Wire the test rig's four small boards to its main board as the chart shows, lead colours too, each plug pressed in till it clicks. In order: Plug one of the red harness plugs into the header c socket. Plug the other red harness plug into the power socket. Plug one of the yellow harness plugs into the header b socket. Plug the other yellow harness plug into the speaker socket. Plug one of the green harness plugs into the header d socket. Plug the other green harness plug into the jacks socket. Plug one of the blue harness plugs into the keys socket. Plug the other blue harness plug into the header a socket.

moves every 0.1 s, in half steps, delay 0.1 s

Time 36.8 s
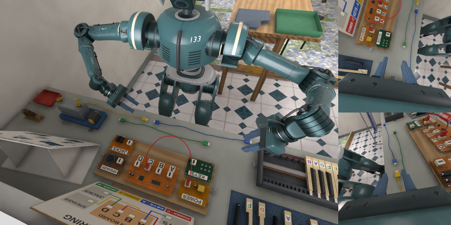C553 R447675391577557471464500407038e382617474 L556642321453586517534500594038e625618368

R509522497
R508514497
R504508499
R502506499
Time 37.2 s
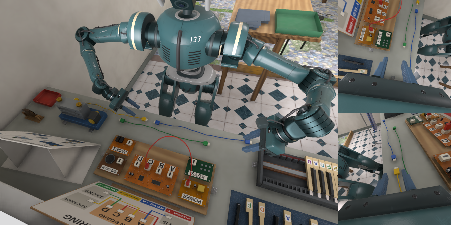C553 R448681391577557471464500407038e382621472 L556642321453586517534499594038e625618368

hold
hold
hold
R513512493500500500492
R523524488500498500500
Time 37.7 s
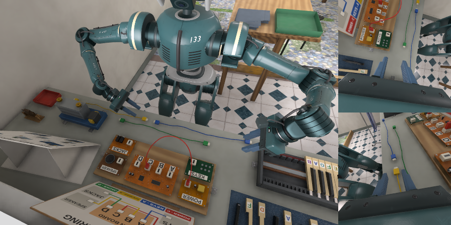C553 R448682391577557471464500407038e382621472 L556642321453586517534500594038e625618368

R531536485
R531542485499498503500
R524536489
R513524493500500500479
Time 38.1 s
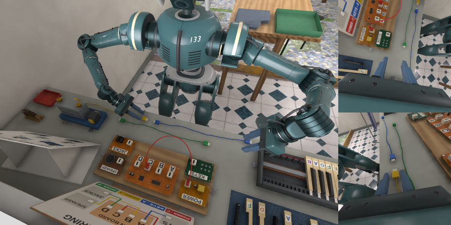C553 R454689388577557472466500406030e383630467 L556642321453586517534500594038e625618368

R504512499
hold
hold
R500500500
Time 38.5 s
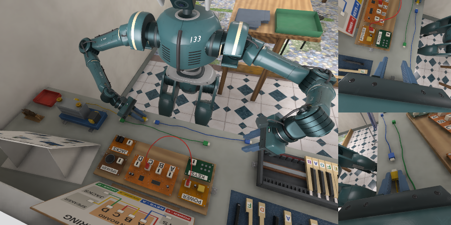C553 R456691387577557472466500406019e384632466 L556642321453586517534500594038e625618368

R500484500
R508464497
R536450487
R570450477
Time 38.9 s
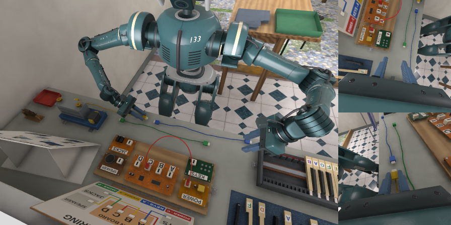C553 R457687387577558472466500406019e383631466 L556642321453586517534499594038e625618368

R601466467
R615484459
R623492457
R623496459
